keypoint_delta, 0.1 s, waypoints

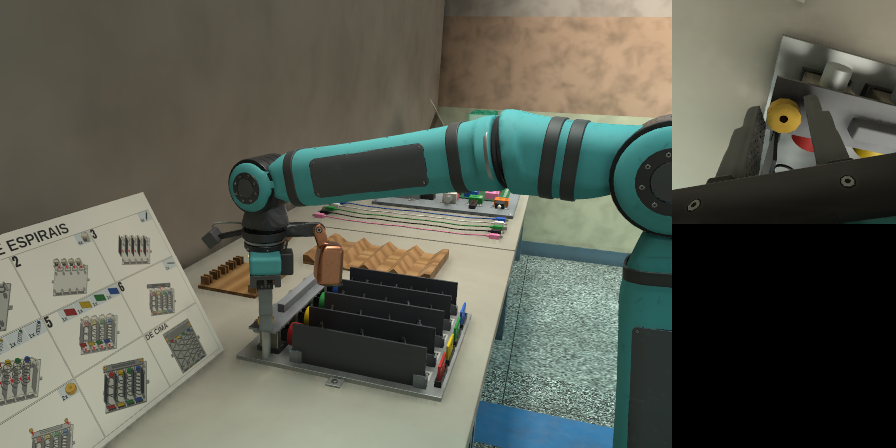R -106 418 900, 1 100 0, -13 0 99, 34. Base. Camera 1348, 1 27 96, 100 -2 0

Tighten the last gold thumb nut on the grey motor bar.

R500500500538500522464500478 B500500500
